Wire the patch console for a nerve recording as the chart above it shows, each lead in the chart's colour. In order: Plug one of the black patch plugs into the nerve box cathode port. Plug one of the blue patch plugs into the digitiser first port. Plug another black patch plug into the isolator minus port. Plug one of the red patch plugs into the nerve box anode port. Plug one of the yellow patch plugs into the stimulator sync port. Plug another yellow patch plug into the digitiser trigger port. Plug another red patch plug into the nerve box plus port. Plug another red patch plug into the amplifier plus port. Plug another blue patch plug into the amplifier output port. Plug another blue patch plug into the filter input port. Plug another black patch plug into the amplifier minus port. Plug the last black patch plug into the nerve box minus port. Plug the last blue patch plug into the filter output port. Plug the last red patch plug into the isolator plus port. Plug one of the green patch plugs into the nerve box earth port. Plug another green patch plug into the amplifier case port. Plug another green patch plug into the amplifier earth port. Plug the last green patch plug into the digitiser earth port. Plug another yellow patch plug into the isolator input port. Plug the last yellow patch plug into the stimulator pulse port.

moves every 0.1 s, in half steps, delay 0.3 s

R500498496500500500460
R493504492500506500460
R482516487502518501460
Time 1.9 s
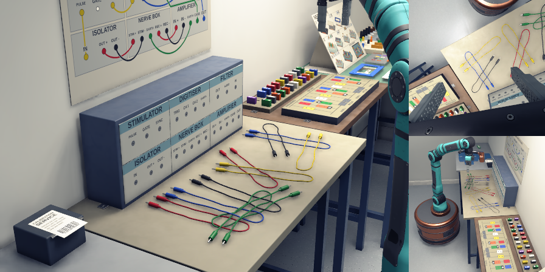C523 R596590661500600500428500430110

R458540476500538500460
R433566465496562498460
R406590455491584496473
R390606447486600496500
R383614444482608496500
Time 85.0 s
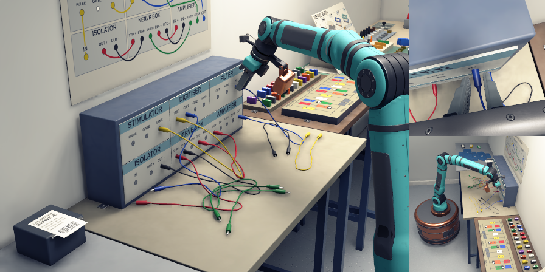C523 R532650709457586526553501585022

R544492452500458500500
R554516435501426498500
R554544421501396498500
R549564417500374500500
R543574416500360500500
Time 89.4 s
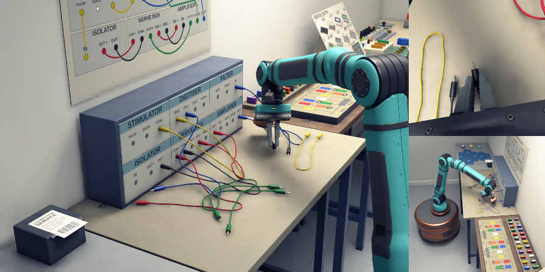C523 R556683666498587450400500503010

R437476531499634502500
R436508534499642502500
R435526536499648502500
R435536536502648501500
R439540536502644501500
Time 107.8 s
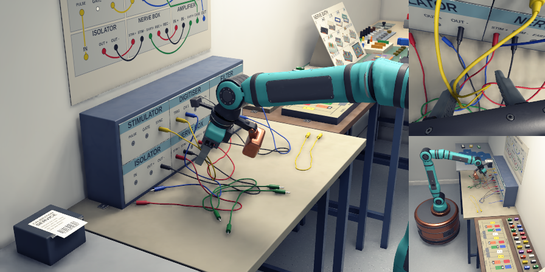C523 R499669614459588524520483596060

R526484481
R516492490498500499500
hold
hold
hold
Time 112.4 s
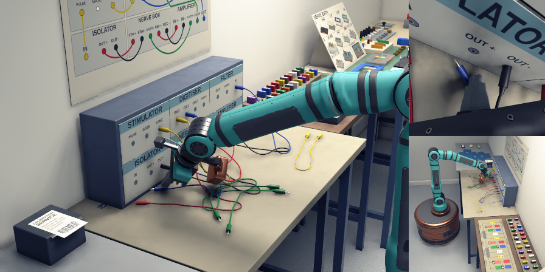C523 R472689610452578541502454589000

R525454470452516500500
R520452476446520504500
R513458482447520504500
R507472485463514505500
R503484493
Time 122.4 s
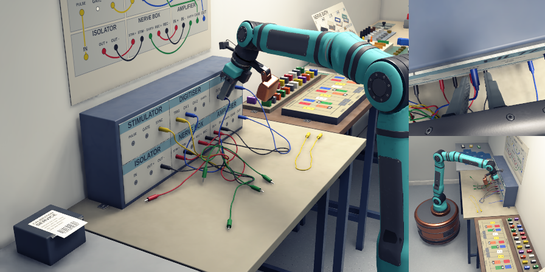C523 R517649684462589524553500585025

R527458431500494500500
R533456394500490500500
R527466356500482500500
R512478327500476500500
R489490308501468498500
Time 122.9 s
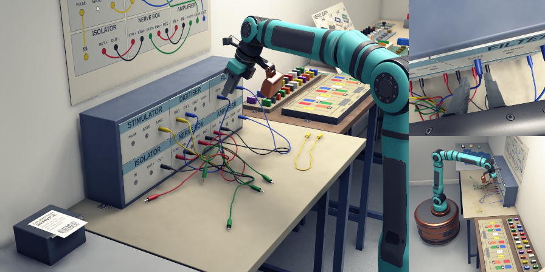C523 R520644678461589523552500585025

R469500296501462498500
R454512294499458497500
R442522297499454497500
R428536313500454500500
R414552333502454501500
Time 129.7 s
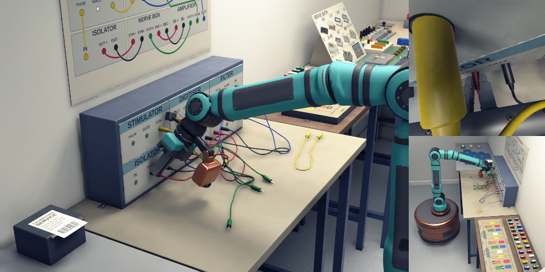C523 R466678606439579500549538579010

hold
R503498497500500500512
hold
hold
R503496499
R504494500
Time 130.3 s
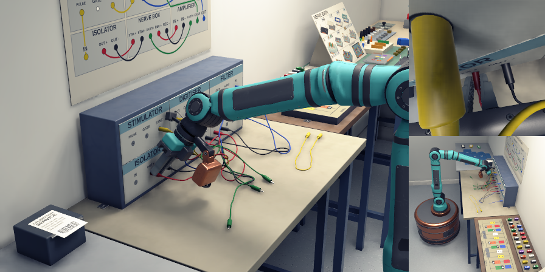C523 R466678606439579500549538579022

R509488500
R522478495502494496500
R539466487503486493500
R560456479507468485500
R580452469511446476500
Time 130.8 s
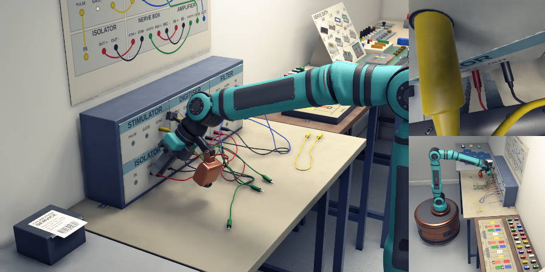C523 R467678606439579500549538579022

R590454467516424465500
R589464470521406459500
R580476480524394454500
R572488491529390452500
R567494498533388452500
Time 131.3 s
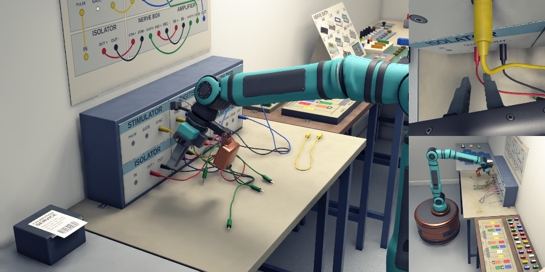C523 R478671602449585491532528590022

R565498503540390457500
R559502510545392459500
R553506518551394466500
R543512531555398471500
R533522544559400477500
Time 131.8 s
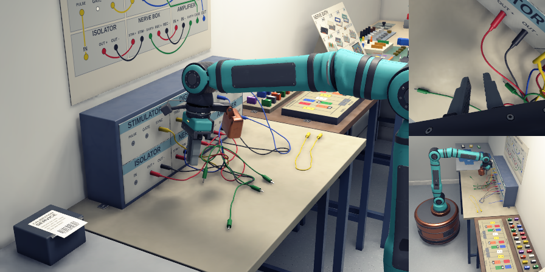C523 R493668600490599489461506592022

R526528554563404483500
R521528556563410492500
R517524550555422499500
R513518539543440502500
R508512526530460503500
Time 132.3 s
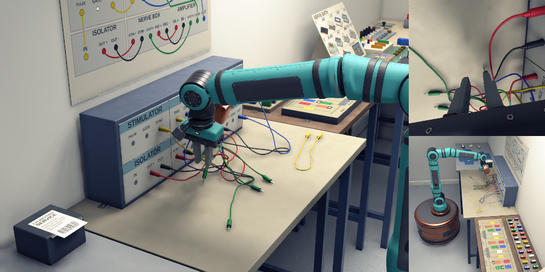C523 R500672608502596526412489546022

R505508513516478503500
R502502505
hold
hold
hold
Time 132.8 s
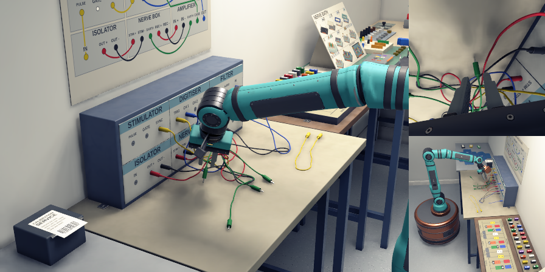C523 R502675614488587547402482510022

R501510507503502499496
R500524513504506500500
R498540523505508498500
R496548527505510498500
R497544525
R499534522
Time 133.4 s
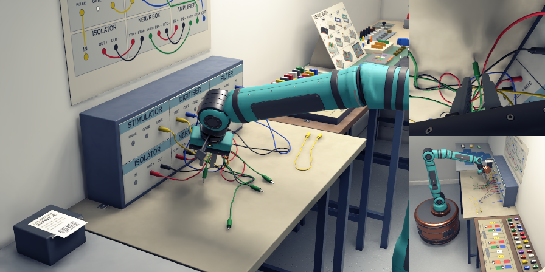C523 R502677615488587548402481510018

hold
hold
R502502501502500501500
hold
hold
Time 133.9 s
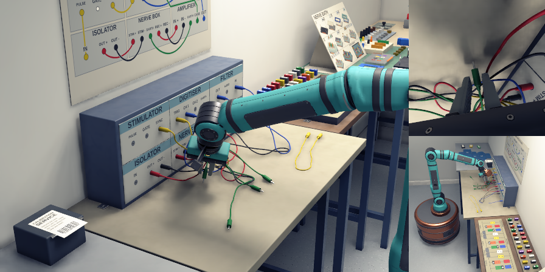C523 R501685620491586551403482514018

hold
R503500503
R502502505
hold
hold
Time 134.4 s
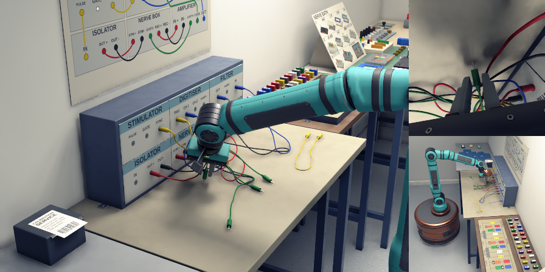C523 R501685620491585551403482513018

hold
hold
R503498499500500500482
hold
hold
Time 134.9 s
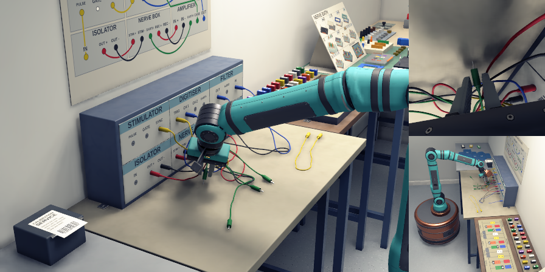C523 R501686621491585551403482513018

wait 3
R503492495498502499500
R504484491494504499500
R506468483487510499500
R508454477478516499500
R510442478466532502500
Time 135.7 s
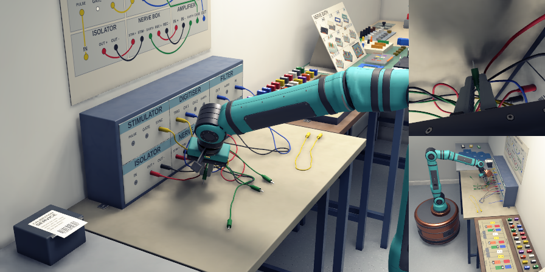C523 R501686621491586551403482514010

R512436484456548504500
R515434491447564511500
R516434499442578515500
R516436509443586524500
R514440522447594529500
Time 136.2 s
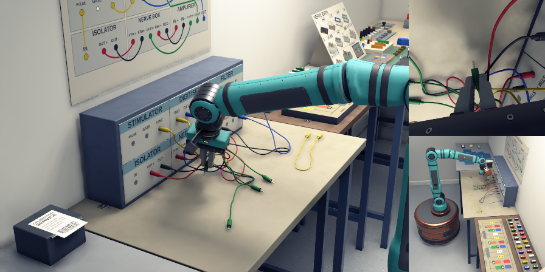C523 R503676617498594535407485535010

R513446539455598535500
R511454552465602539500
R509462561474604543500
R507466567482604544500
R500476572489602543500
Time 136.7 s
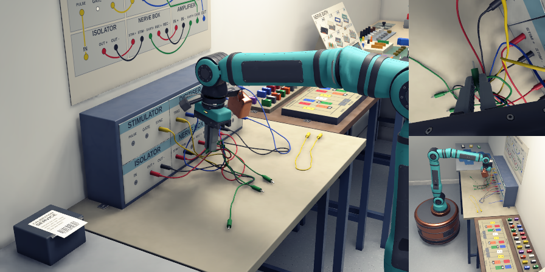C523 R505665621492600501447494584010

R490486579497600540500
R481498584503594537500
R475506583507586532500
R477508569509568524500
R481506551508550517500
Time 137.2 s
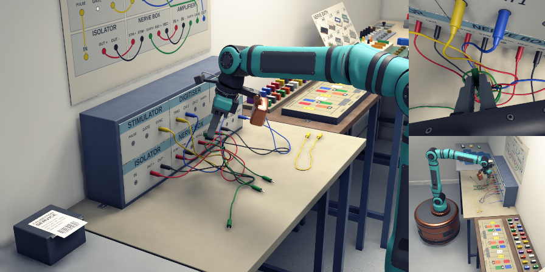C523 R505661635465593506515499599010

R488502530507530510500
hold
hold
hold
hold
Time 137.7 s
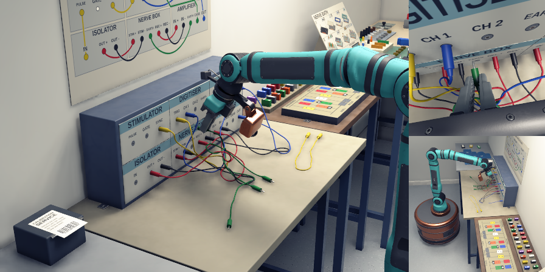C523 R501662646458588524551500586010

hold
R500510500
R500524500
R499546502
R499560502
R500566500
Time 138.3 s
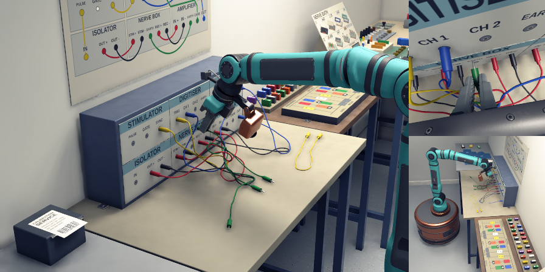C523 R500662647458587526553500585010

R502566496
R503554497
R504542495
hold
hold
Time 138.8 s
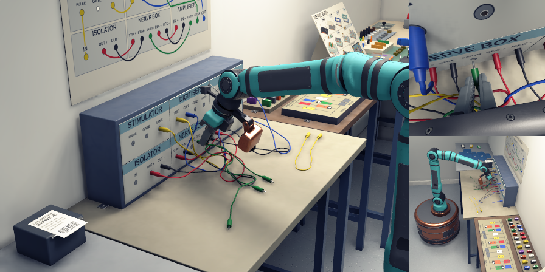C523 R500675647458587526553500585010

R501502498
hold
hold
hold
R497498503
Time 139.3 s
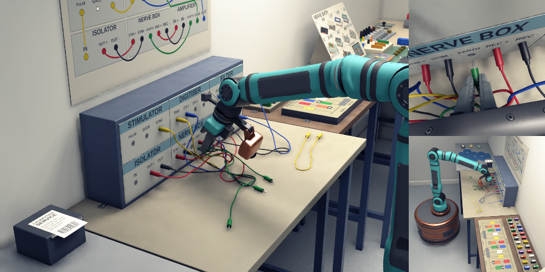C523 R500679647458587526553500585010

R490498507
R484500510
R482500511
R485498509
hold
hold
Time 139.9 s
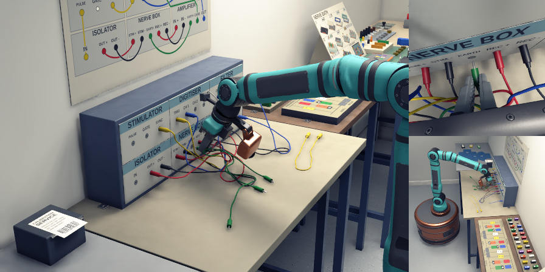C523 R499679648458587526553500585010

hold
hold
R494498504
R488498508501500503500
R481498513503500503500
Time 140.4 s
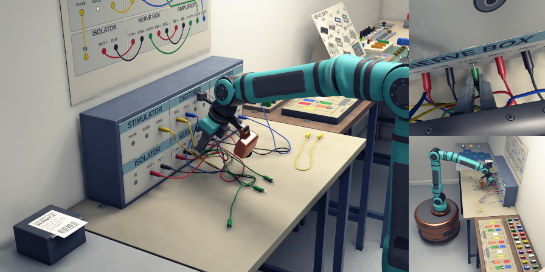C523 R497679649459587526553500585010

R478498514502500505500
R478500514
R484500510
R496500505502500501500
R503498499500500500500
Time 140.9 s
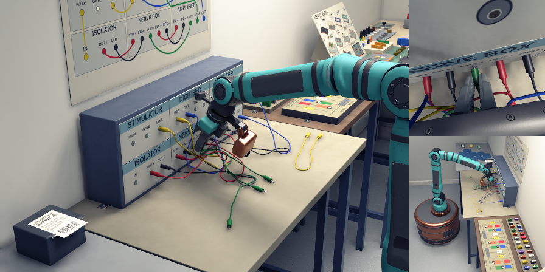C523 R496679650458587526553500585010

R503498497
hold
R503498497
hold
hold
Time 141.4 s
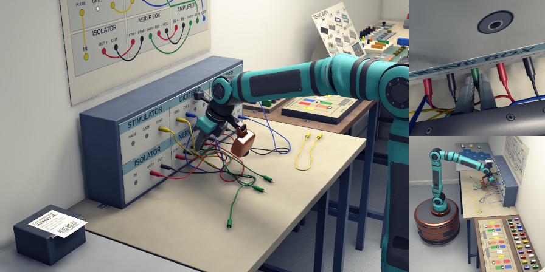C523 R495679650458587525553500585010

R503498497501500498512
hold
hold
hold
R503494499
R506488496
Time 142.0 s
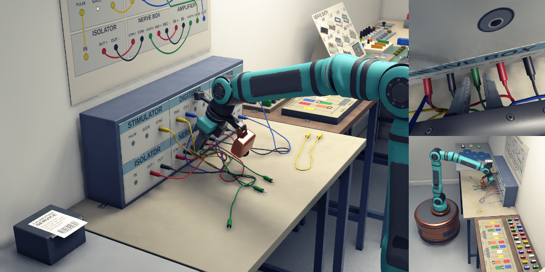C523 R495679650459587526553500585022

R513472491
R523452484
R536428475500496500500
R552410469498486499500
R569400459497464497500
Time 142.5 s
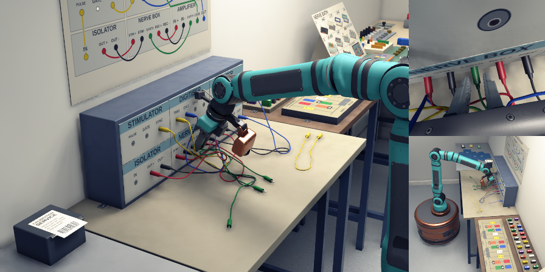C523 R496678649459587526553500585022

R588404452495436491500
R599416447496410489500
R602438446497390488500
R599462447498376490500
R592490452501366494500
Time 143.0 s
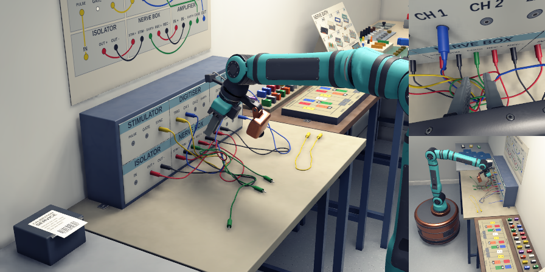C523 R507662644457589518539500592022

R586512456500362496500
R584528457501356498500
R581540458498354499500
R576554460497358501500
R568570463495364502500
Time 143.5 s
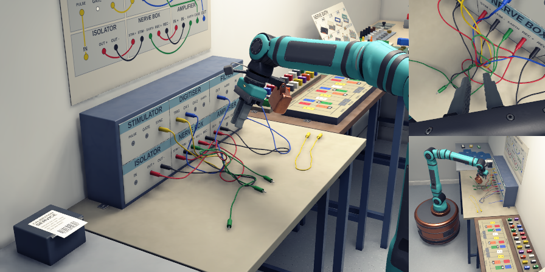C523 R524655635461591488470499595022

R555588466491376500500
R546596468491392500500
R531586475491416500500
R522566481494440499500
R514538489
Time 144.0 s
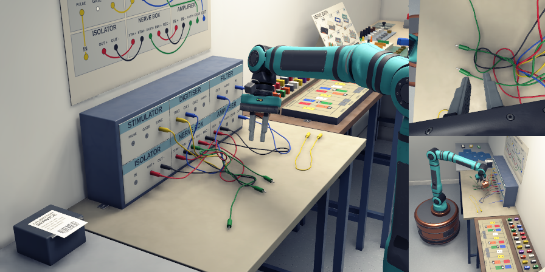C523 R540666627490591460403500523022

R507518494498484499500
hold
hold
hold
R502500496500500500503
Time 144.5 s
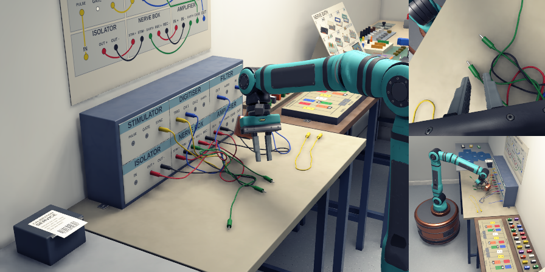C523 R544679624508589455402500482022

R506510487500498500500
R511524476
R513544473498496499500
R512560475
R508558484
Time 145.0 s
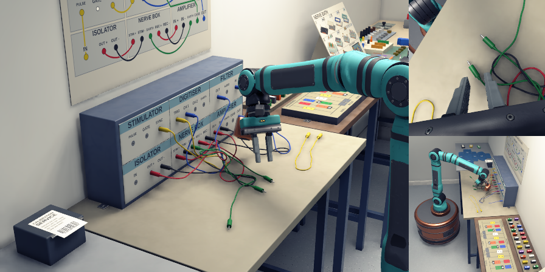C523 R544680624509589455402500481025

R504546491
R503526495
R501512498
hold
hold
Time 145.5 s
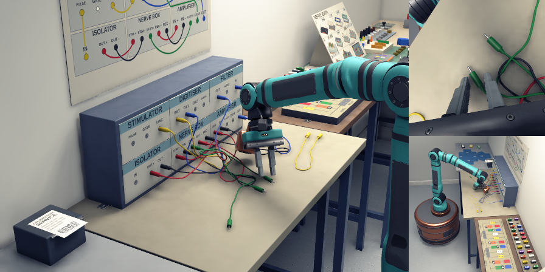C523 R546690620510588454402500480025

hold
R501498498500500500475
hold
hold
hold
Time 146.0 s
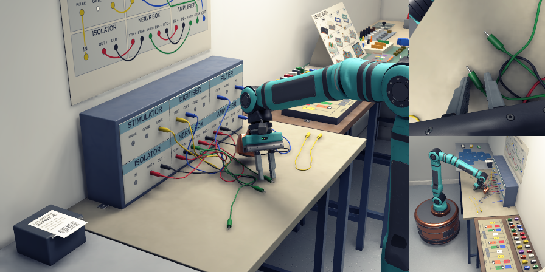C523 R546691620510589455402500480025

hold
hold
R500486500502504501500
R497472505502512501500
R498448519502532501500
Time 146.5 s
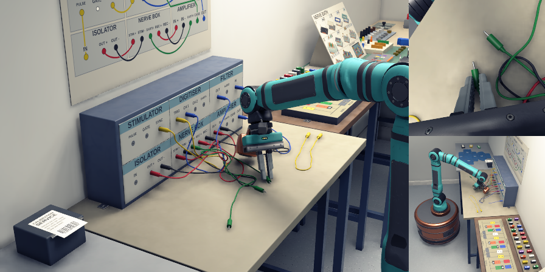C523 R546691620510589455402500480010

R497428536502556501500
R496418557502588501500
R495416577503614499500
R495420592503632499500
R493426605503640499500
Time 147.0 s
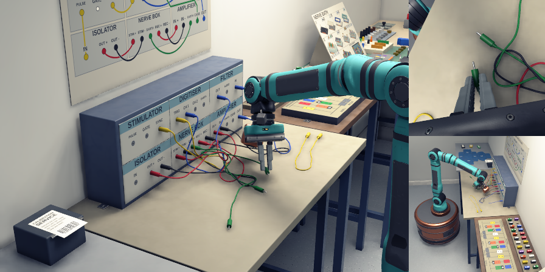C523 R546685622503589455400500493010

R486442617502646501500
R479458627499646502500
R472476637500646504500
R470488642499644506500
R469498638501632507500
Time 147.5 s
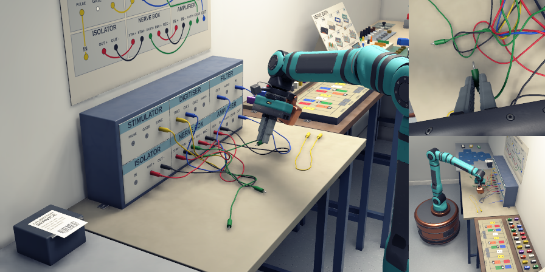C523 R543670643466590472436500577010

R473504631501616507500
R476510614504592506500
R481512599505570504500
R487512576505548504500
R491510553504532502500
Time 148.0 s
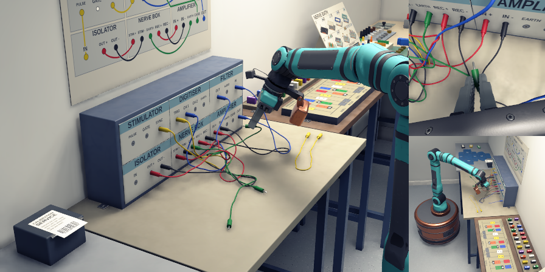C523 R538668667454589506514501599010

R495504531502518501500
R498502514
hold
hold
hold
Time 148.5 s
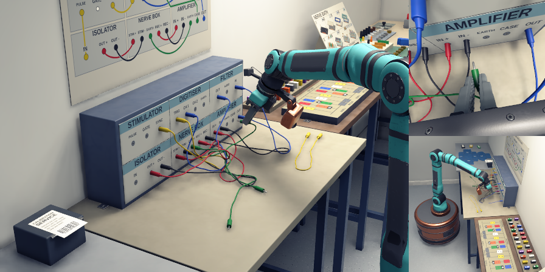C523 R535671682457587523548500588010

hold
hold
R500498496
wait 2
R501500503502502501500
R503504512
R506512529502504501500
R509520544501506503500
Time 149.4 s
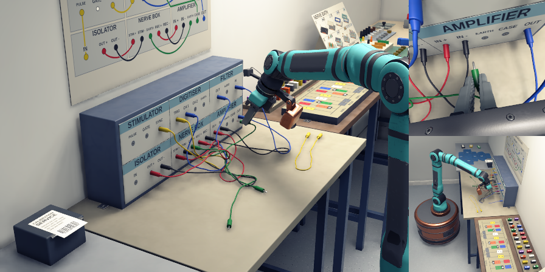C523 R535671683457587524548500588010

R512524554501508503500
R513526559501508503500
R512524560502506501500
R506520558
R501516551
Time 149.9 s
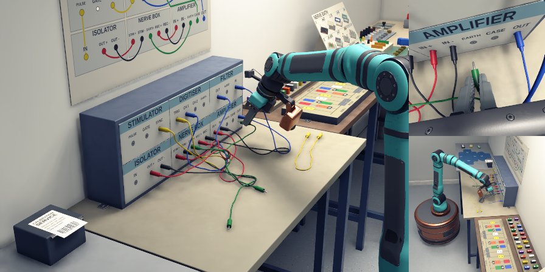C523 R535674688457587525551500586010

R493512543
R488506530
R487502518
hold
hold
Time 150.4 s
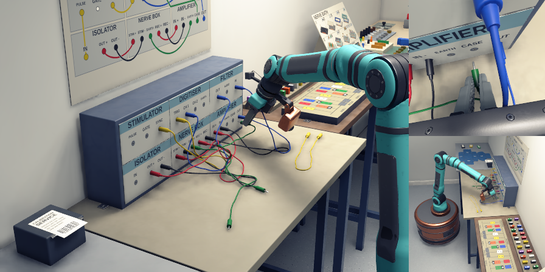C523 R536679700457586527553500585010

R498498499
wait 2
R495498502
R490496507499500497500
R485496509
R482496510
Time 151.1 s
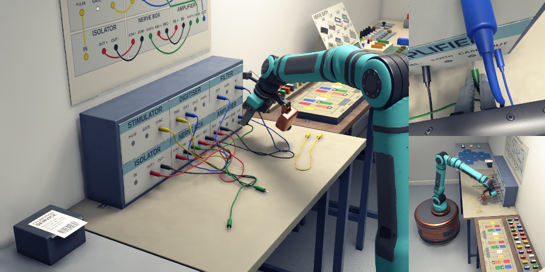C523 R535679702457586527553500585010

R481496509500500500500
R480496510501500503500
R476496513503500503500
R473496516504500506500
R476496513
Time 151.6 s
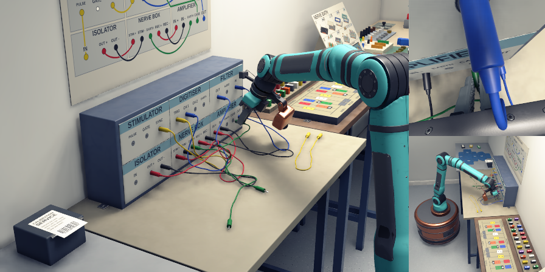C523 R532679704458587526553500585010

hold
R495496502502500501500
R502496496501500498500
R504496495
hold
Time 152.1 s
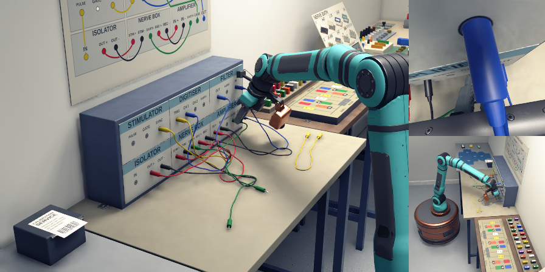C523 R530679706457586526553501585010

hold
hold
R502496496499500497512
hold
hold
R499498497500500500500
